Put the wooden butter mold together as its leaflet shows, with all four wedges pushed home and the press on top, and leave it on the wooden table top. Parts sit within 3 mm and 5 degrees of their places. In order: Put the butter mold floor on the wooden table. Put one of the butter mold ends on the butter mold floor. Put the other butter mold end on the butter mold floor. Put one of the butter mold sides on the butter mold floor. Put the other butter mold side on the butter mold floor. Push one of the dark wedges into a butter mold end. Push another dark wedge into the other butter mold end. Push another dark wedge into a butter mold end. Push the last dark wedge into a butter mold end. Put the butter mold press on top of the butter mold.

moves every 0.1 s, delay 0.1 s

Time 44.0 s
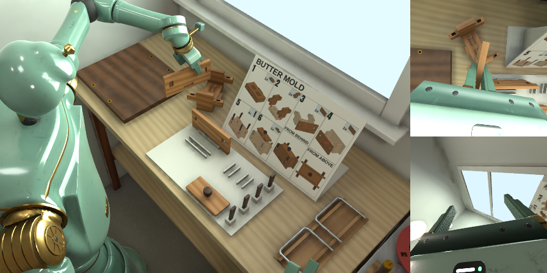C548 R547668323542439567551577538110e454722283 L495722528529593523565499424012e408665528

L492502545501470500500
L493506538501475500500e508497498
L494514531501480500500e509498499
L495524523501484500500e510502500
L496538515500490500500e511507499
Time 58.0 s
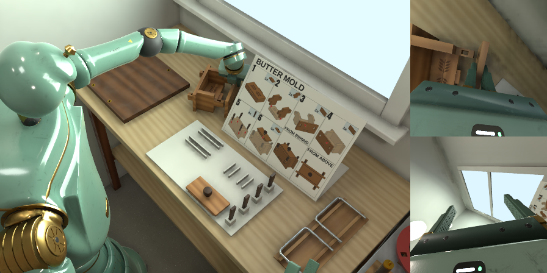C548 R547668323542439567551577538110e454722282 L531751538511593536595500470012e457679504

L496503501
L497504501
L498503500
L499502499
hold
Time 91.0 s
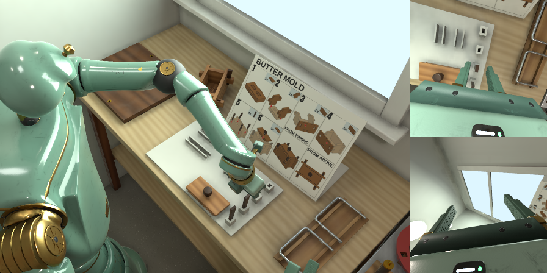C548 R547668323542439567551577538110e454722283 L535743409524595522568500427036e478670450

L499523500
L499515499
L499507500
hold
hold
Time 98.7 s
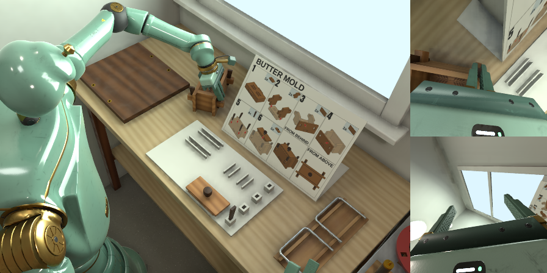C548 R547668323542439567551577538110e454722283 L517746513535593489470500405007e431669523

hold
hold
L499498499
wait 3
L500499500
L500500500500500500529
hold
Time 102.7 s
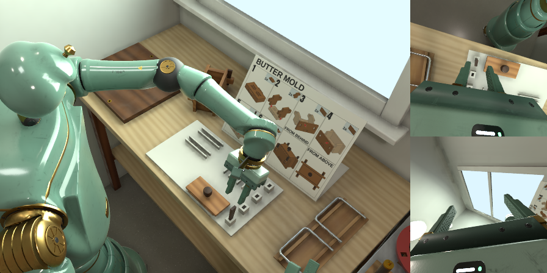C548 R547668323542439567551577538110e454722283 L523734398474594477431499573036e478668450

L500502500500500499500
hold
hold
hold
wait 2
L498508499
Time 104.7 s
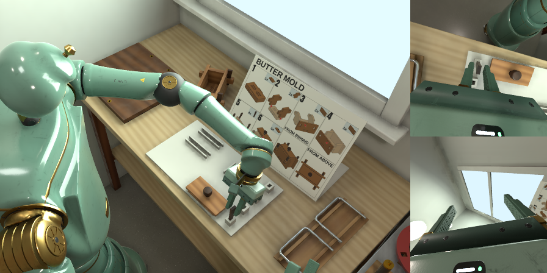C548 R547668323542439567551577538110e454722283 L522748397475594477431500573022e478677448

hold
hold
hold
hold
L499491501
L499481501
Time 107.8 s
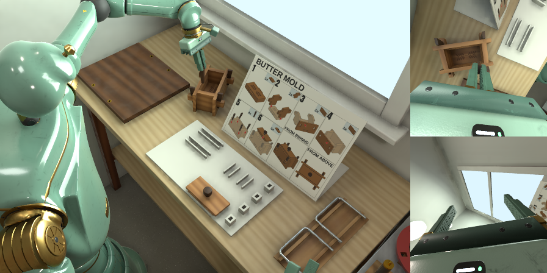C548 R547668323542439567551577538110e454722283 L498724534524595482445498416007e415663527

L491498552501481500500
L494498541502485500500
L495499532502489501500
L497500521501493501500
L498501512501495500500
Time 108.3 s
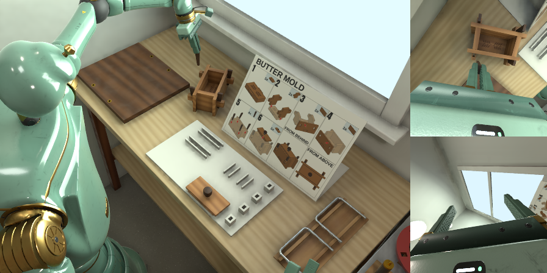C548 R547668323542439567551577538110e454722283 L494724555527596490469499405007e415664527

L499501506
L499500502
hold
hold
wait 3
L506500498
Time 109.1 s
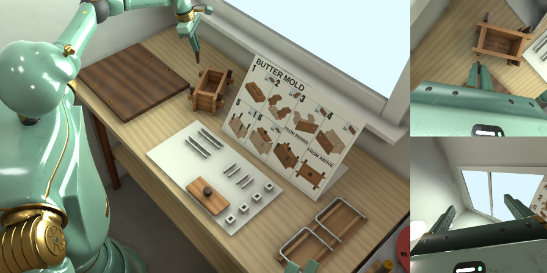C548 R547668323542439567551577538110e454722283 L494724556527596491470500405007e415665527

L512501496
L513505496
L511510497
L506516498
L503519499
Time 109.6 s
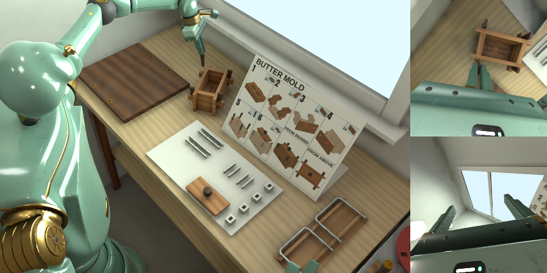C548 R547668323542439567551577538110e454722283 L500728554527596491470500405007e421666526

L501516499
L500512499
L499508500
L499504500
hold
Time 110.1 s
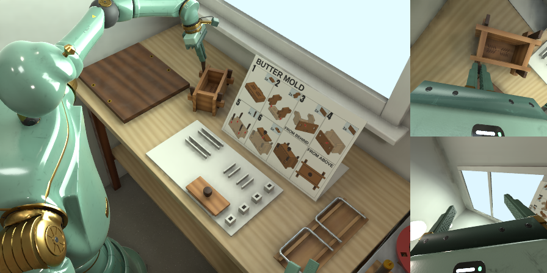C548 R547668323542439567551577538110e454722283 L500735554527596491470500405007e422668526

hold
hold
L500505500
L500510500
L501513499
L501514499
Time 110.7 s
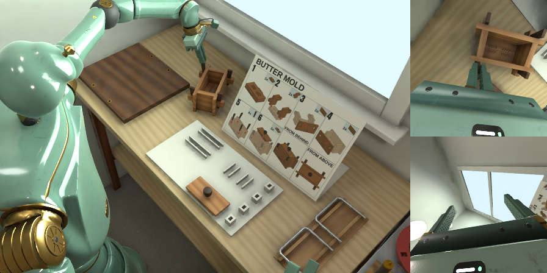C548 R547668323542439567551577538110e454722283 L500738554527596491470500405007e423669525

L501513499e505501498
L500510500
L500506500
L500505500
L500502500500499500500
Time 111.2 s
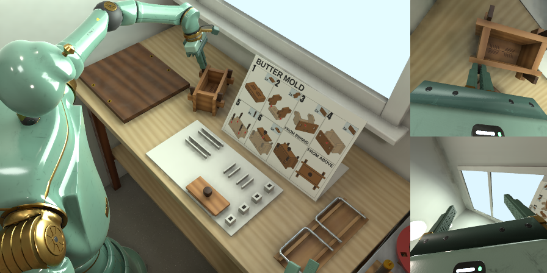C548 R547668323542439567551577538110e454722283 L501743554527596491470500405007e425670525

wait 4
L500502500
hold
L500503500
hold
L500501500
L500500500
L500499500
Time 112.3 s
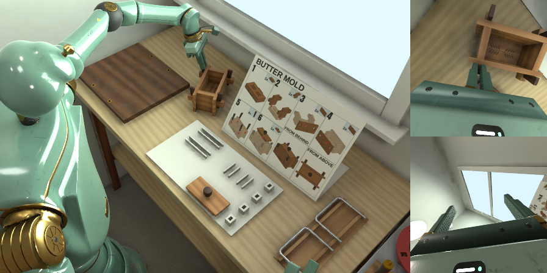C548 R547668323542439567551577538110e454722283 L501743554527596491471500404007e425670525

L500498500
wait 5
L499499499
L499500499500500499529
hold
L500500500
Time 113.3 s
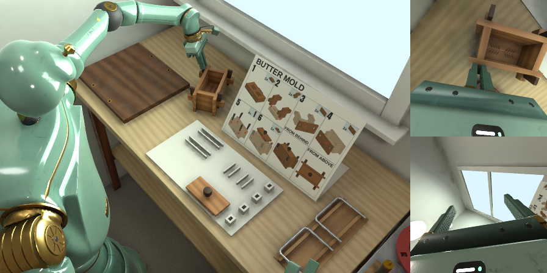C548 R547667323542439567551577538110e454722283 L501743554528596491471500404035e424670525

hold
hold
L499500500
hold
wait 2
L500491500
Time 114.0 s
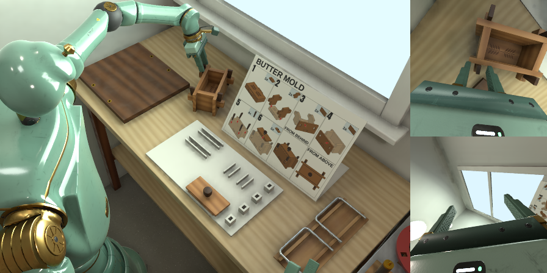C548 R547668323542439567551577538110e454722283 L501744554528596491471500404036e425670525

L500482499
L499479497
L499482493500501500500
L500489483500502500500
L501496471499503500524
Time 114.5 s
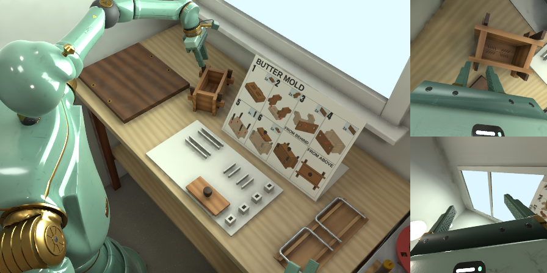C548 R547668323542439567551577538110e454722283 L501735550528596491469500405036e421667526

L501500457499505500500
L501501446499506500500
L501502437499507499500
L501503433499508499500
L502502433499508500500e505495499
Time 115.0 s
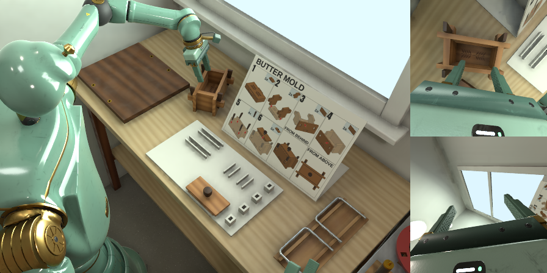C548 R547668323542439567551577538110e454722283 L502736525528595488460500408060e417667527

L502502433499507500500e511494497
L502502431499508500500e517495495
L501502431499508499500e522495493
L501503433499508499500
L501503433499508500500
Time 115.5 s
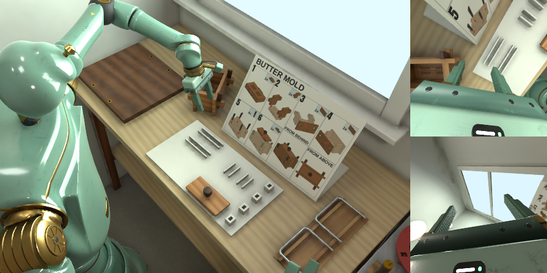C548 R547667323542439567551577538110e454722283 L503737489527595484448500415060e426664524

L501503433498507500500
L501502432498507499500
L501503433499508499500e540495476
L501503434499508500500
L502502435499507500500
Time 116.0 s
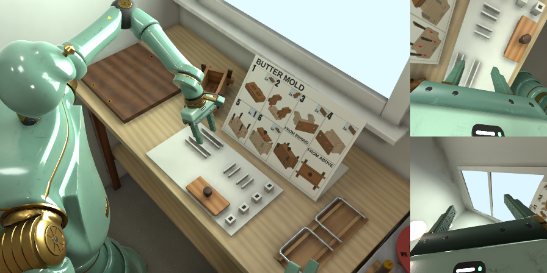C548 R547667323542439567551577538110e454722283 L505739453525595479436500423060e447662512

L502503437499507499500
L501502444499507499500
L501501452499506499500
L501502463499504499500
L501503472500503499500
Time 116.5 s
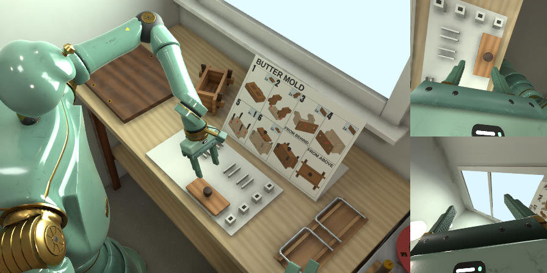C548 R547668323542439567551577538110e454722283 L506740423523594476428500431060e463664496

L501506484e510501486
L500507492499501500500
L500505498
hold
hold
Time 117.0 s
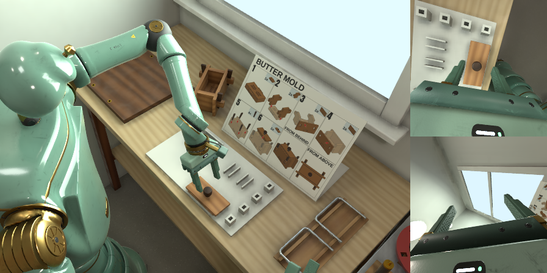C548 R547667323542439567551577538110e454722283 L506743417523594475426500432060e466665492

hold
hold
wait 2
L500508500
L500517500501500500500
L500525500
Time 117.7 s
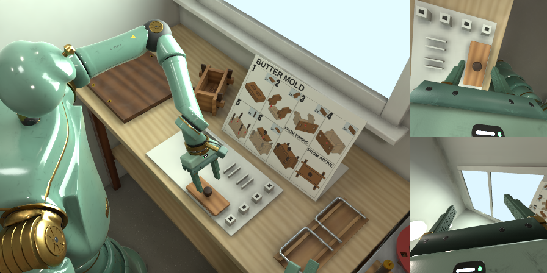C548 R547668323542439567551577538110e454722283 L506746417523594475426500432060e466667492

L500527500500499500482
L500523500
L499515500
L499507500
hold
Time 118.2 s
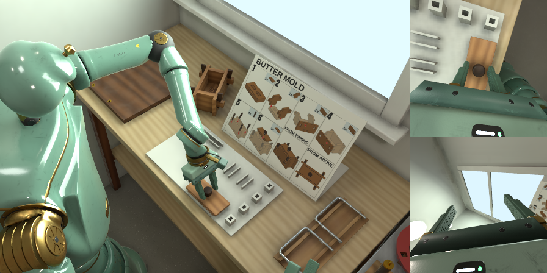C548 R547668323542439567551577538110e454722283 L506757417523594475427500432042e467674490

hold
hold
L500499500500500500460
L500499500500500500460
L500500500500500500460
hold
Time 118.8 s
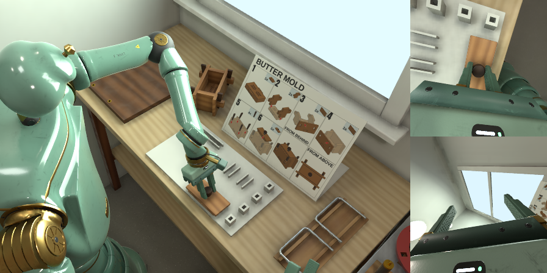C548 R547668323542439567551577538110e454722283 L506757417523594475427500432027e467674490

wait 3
L499491500
L499483501
L499480505500498499500
L499482511500494500500
L497485523500488500500
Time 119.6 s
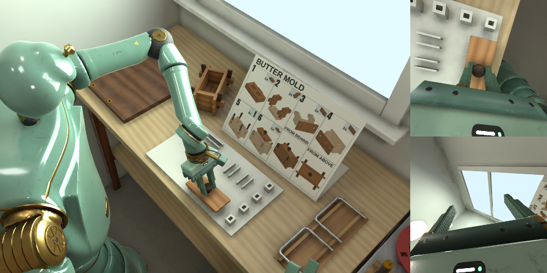C548 R547668323542439567551577538110e454722283 L506751418524594476428500430027e466669493

L495487536500482500500e482488524
L493487550500475500500
L493485560501469501500
L492484567501466501500
L491484568500466500500
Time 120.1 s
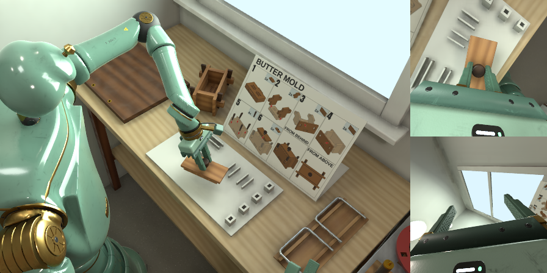C548 R547668323542439567551577538110e454722283 L503743443532594488464500407027e450664510

L492483569500465500500e458492529
L494483569501465501500
L499483569501465501500
L502484569501465500500
L506483569501464500500
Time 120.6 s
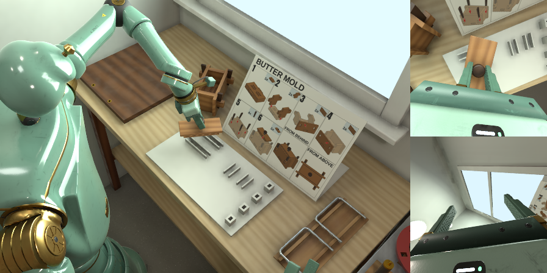C548 R547668323542439567551577538110e454722283 L500734479532594509527499404027e430662523

L509483569501465500500e487495505
L511483569501465500500e494493500
L511483566501466500500
L510484560501468500500
L510487554501472500500
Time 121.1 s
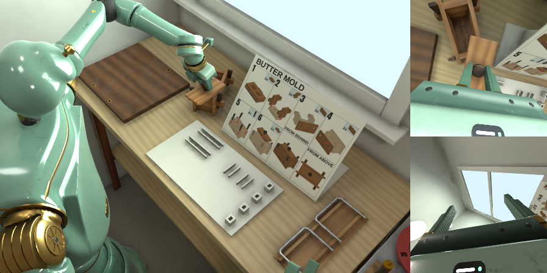C548 R547668323542439567551577538110e454722283 L504726515521594526579500439027e426660524

L508495544501477500500
L506505533501483500500
L504515523501488500500
L502521515500492500500
L501520507
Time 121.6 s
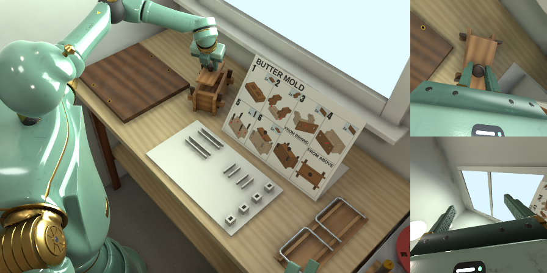C548 R547668323542439567551577538110e454722283 L507728534510594532595500469027e431663522

L500514502
L500507500
hold
hold
hold
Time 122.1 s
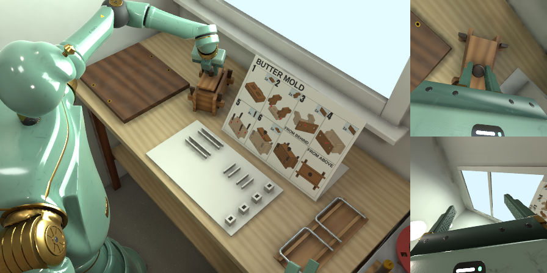C548 R547668323542439567551577538110e454722283 L508734535510594532596500471027e432665522

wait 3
L501504501
L502509501501499499500
L501509500
L500507500
L500504500
L500503500
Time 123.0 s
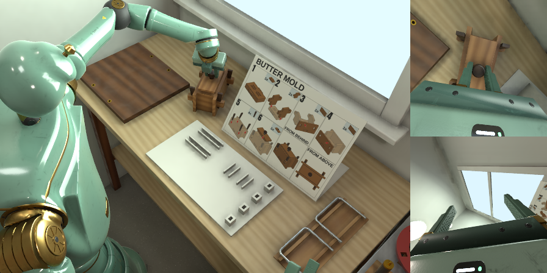C548 R547668323542439567551577538110e454722283 L508738535510594533596500471027e433666521

L500503500
L500503500
hold
hold
hold
L499501500500500500524
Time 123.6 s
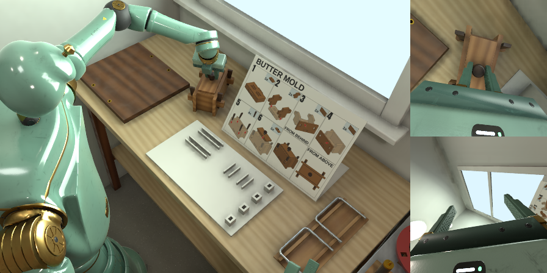C548 R547668323542439567551577538110e454722283 L508739535510594533596500471027e434667521

hold
hold
hold
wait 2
L500490500
L500479500
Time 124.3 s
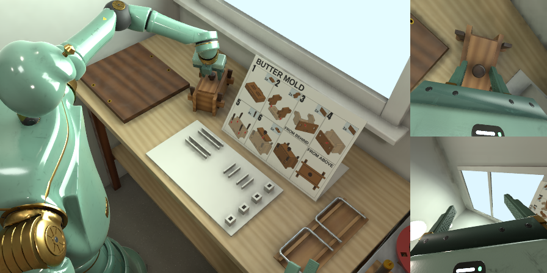C548 R547668323542439567551577538110e454722283 L508738535510594533596500471051e433666521

L501466499
L504456498e501480498
L511452497e509476492
L518453495e516477488
L519460494501500501500e518481486
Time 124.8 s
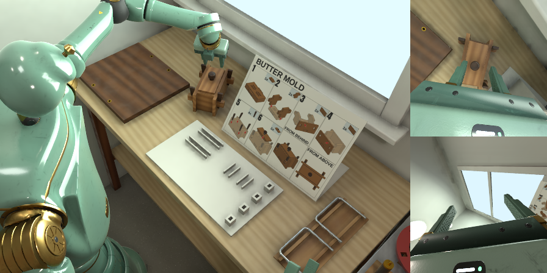C548 R547667323542439567551577538110e454722283 L513716534510594532596499471051e435656519

L517468494e517487487
L513478496e514493490
L509485498e509495493
L504493499e504496496
hold
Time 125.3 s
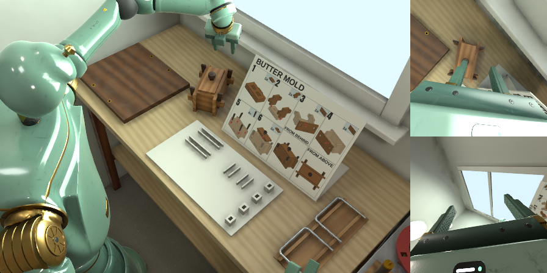C548 R547667323542439567551577538110e454722283 L519705532510594533596500471051e442652514

hold
hold
hold
L499500500
hold
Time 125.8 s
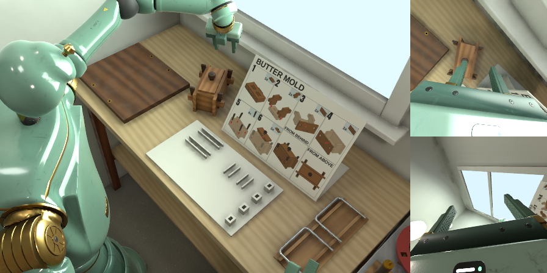C548 R547668323542439567551577538110e454722283 L519705532510594533596500471051e442652514

hold
hold
hold
hold
hold
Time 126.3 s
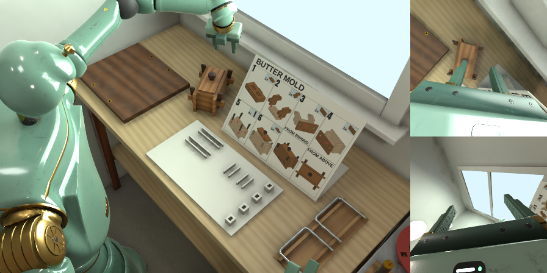C548 R547668323542439567551577538110e454722283 L519705532510594533596500471051e442652514

done
